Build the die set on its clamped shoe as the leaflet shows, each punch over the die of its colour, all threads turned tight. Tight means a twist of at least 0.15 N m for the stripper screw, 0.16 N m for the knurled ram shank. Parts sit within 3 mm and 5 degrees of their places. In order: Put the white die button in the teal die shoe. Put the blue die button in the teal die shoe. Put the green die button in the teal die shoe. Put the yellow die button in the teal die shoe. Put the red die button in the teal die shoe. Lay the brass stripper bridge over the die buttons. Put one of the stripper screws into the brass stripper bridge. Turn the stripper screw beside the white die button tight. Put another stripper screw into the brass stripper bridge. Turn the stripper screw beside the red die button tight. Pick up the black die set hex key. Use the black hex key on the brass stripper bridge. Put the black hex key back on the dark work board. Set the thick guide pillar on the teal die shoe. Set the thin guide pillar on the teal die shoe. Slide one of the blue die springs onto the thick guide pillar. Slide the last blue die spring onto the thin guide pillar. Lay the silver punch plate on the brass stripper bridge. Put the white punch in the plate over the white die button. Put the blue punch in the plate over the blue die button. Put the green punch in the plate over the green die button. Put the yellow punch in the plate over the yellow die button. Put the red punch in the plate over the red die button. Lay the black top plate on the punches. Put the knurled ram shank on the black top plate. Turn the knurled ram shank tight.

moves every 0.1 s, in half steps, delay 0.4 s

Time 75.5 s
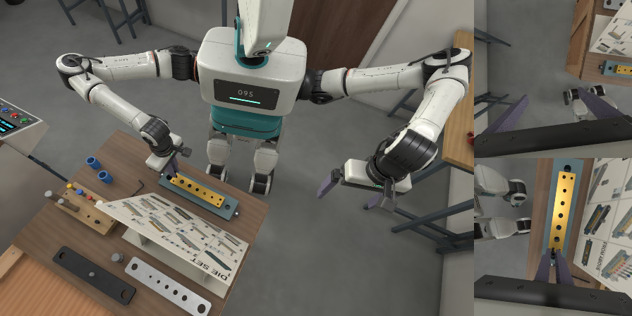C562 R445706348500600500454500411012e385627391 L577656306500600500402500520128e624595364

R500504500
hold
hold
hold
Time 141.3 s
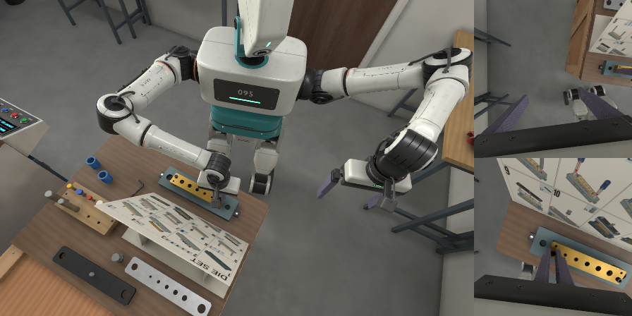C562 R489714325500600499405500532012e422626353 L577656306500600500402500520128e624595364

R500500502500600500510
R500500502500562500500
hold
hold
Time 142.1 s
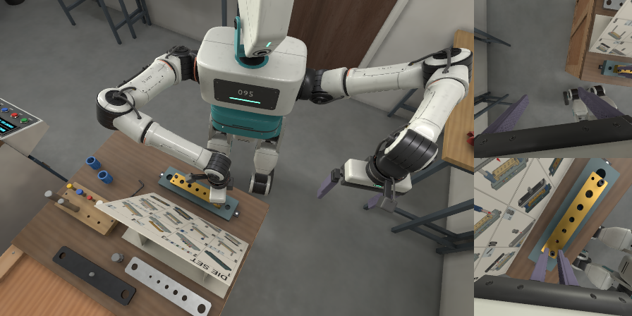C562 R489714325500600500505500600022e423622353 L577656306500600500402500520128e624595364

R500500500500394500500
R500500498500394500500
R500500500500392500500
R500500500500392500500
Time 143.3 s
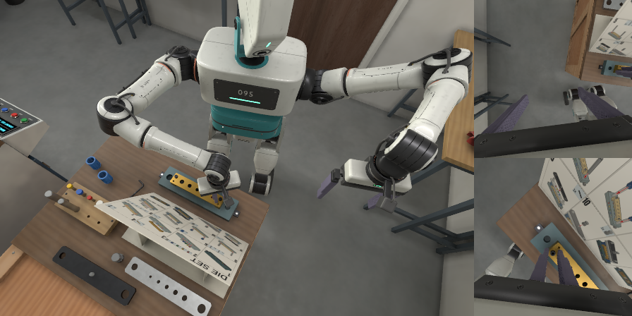C562 R489714325500600500406500466022e421629353 L577656306500600500402500520128e624595364

R500500500500394500500
R500500500500392500500
R500500500500392500500
R500500500500392500500
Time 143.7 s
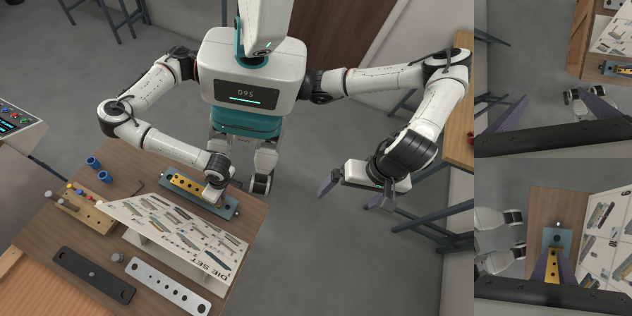C562 R489714325500600500460500408022e421631353 L577656306500600500402500520128e624595364

R500500500500394500500e500502500
R500500500500394500500
R500500500500392500500
R500500500500392500500
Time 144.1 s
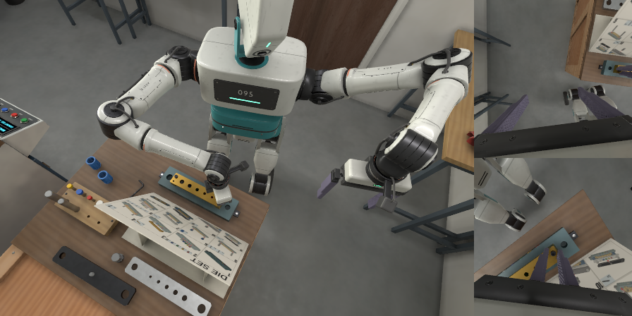C562 R489714325500600500539500408022e420633353 L577656306500600500402500520128e623595364

R500502500500392500500
R500500500500394502500e502500499
R500500500500394502500
R500500500500392500500
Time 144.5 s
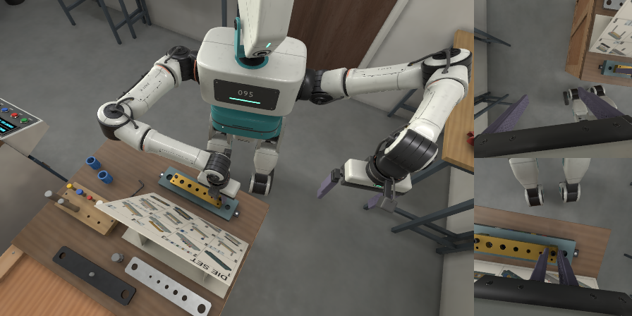C562 R489714325500600500594500466022e420634353 L577656306500600500402500520128e623595364

R500500500500400500500
R500500500500438500500
R500500500500478500500
hold
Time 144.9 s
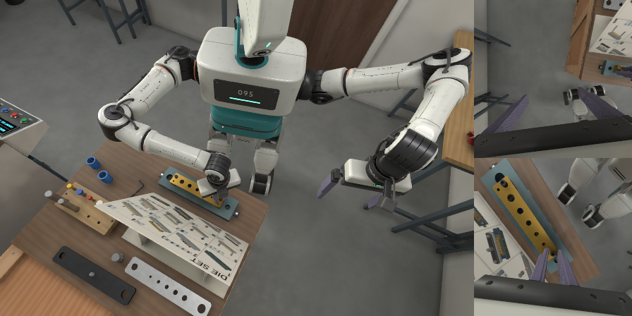C562 R489714325500600500590500544022e420635352 L577656306500600500402500520128e623595364

R500500500500500500478
hold
hold
hold
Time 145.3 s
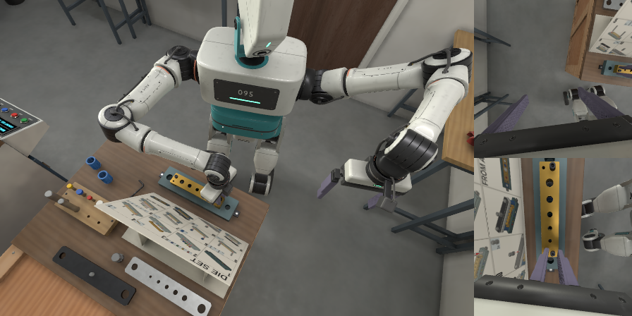C562 R489714325500600500558500581022e419636352 L577656306500600500402500520128e624595364

hold
hold
hold
hold
R500500500500546500500
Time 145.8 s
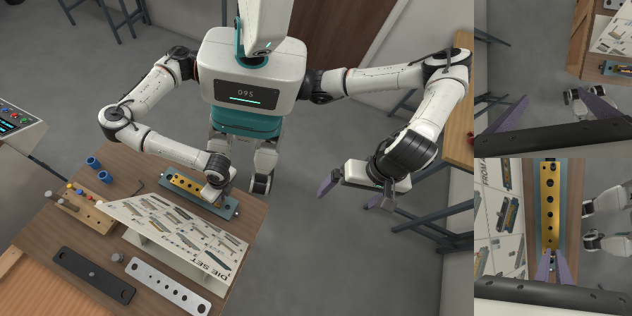C562 R489714325500600500558500581011e419636352 L577656306500600500402500520128e624595364

R500500500500592500500e502490500
R500500500500606500500
R500500500500606500500
R500500500500606500500
R500500500500608500500
R498500500500608500500
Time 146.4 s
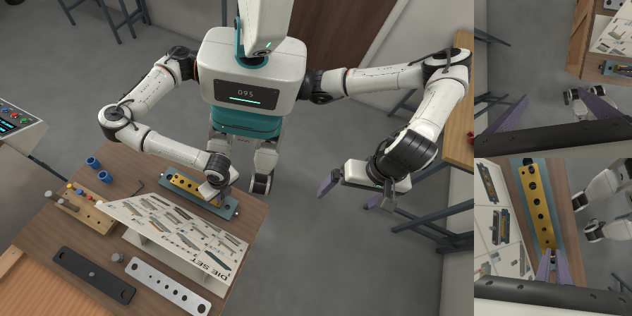C562 R489714325500600500582500557011e420635352 L577656306500600500402500520128e623595364

R498500500500608500500e502488500
R498500500500608500500
R498500500500608500500
R498500500500606500500
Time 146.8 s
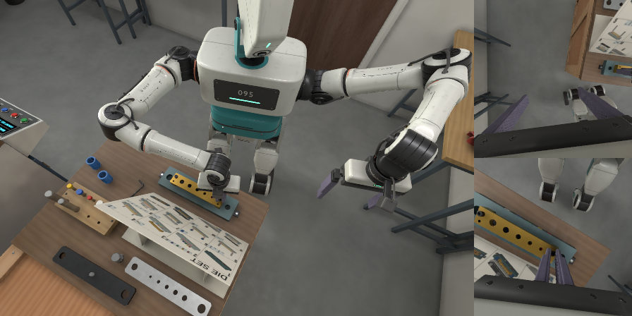C562 R489714325500600500598500480011e420634352 L577656306500600500402500520128e623595364

R498500500500606500500
R498500501500608500500e500488502
R498500501500608500500
R498500501500608500500
